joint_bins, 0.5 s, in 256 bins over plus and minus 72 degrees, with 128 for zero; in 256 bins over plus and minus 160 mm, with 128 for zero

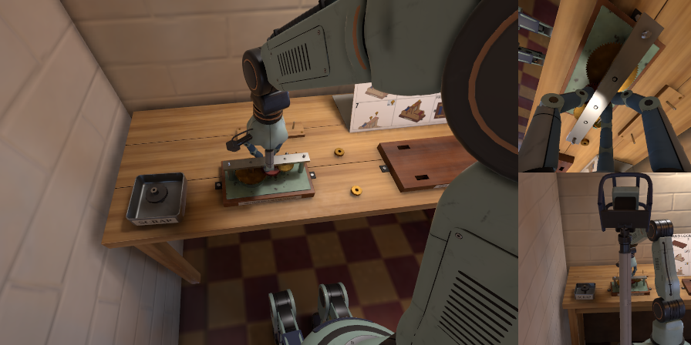R joints -18 9 107 -4 53 21, 409 134 95, 1 1 -100, 100 -1 1, 24, tips 0 -26 147, 12 11 144, -13 11 143. Torso joints 158. Base. Camera 52 200 575, 55 -8 -83, -14 -99 0

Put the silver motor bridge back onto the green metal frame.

128 128 129 128 127 128 63 128 113 132 138 137 131 119 136 130 128 128 128 128
